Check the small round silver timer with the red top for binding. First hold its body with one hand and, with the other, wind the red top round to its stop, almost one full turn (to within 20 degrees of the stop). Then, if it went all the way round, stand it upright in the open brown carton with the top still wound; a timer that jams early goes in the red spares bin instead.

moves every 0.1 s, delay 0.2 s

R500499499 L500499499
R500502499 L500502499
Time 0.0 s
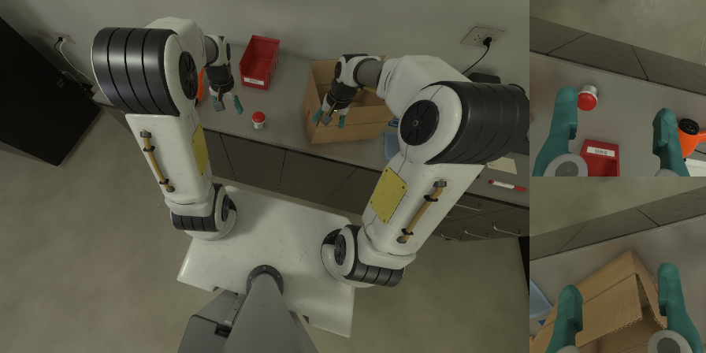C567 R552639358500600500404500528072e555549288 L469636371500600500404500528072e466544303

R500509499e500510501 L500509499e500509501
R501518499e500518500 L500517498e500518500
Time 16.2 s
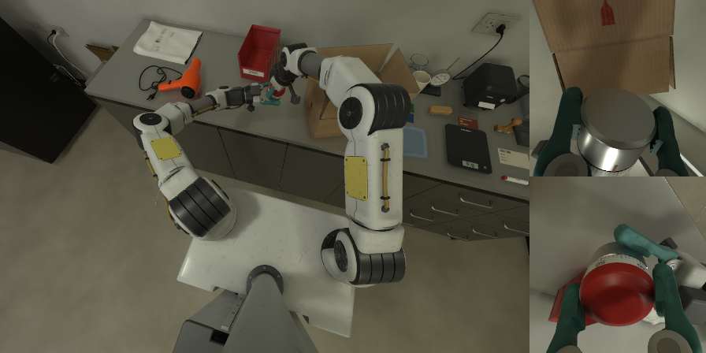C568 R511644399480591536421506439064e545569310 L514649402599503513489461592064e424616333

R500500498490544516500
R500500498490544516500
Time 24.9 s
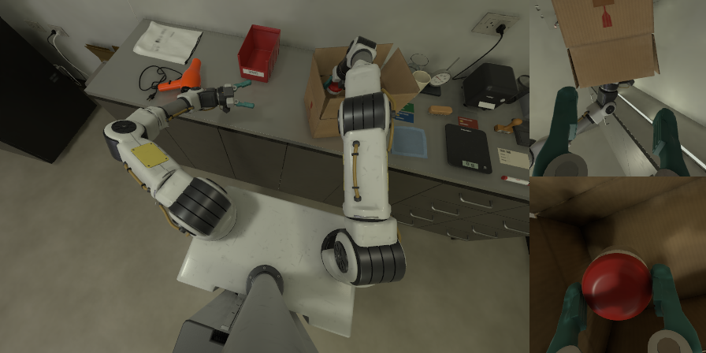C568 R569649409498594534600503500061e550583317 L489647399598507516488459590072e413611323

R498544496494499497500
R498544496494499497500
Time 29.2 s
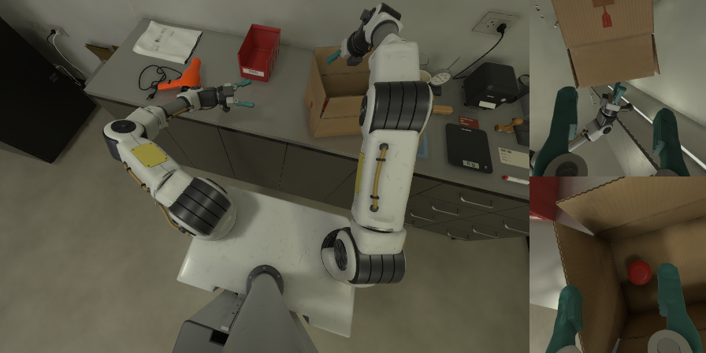C568 R566623410489587549599509508072e553567309 L489647399598507516488459590072e413610323

hold
hold
hold
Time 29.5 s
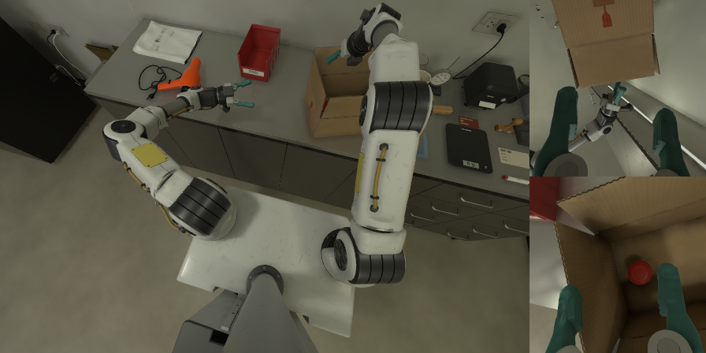C568 R566623410489587549599509508072e553567309 L489647399598507516488459590072e413610323

hold
hold
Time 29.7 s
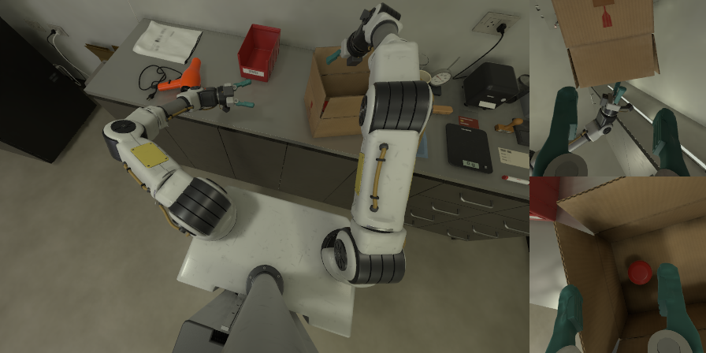C568 R566623410489587549599509508072e553567309 L489647399598507516488459590072e413610323

hold
hold
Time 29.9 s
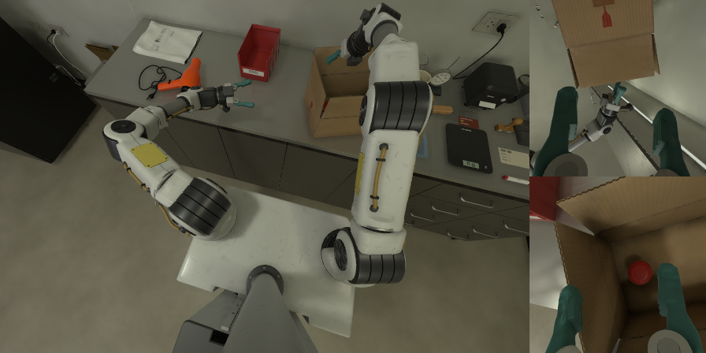C568 R566623410489587549599509508072e553567309 L489647399598507516488459590072e413610323

hold
hold
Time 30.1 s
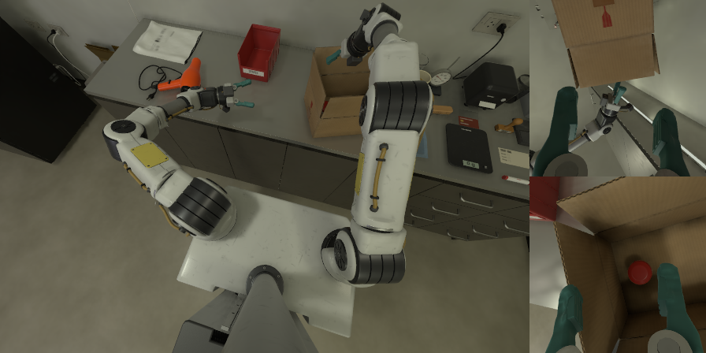C568 R566623410489587549599509508072e553567309 L489647399598507516488459590072e413610323

done
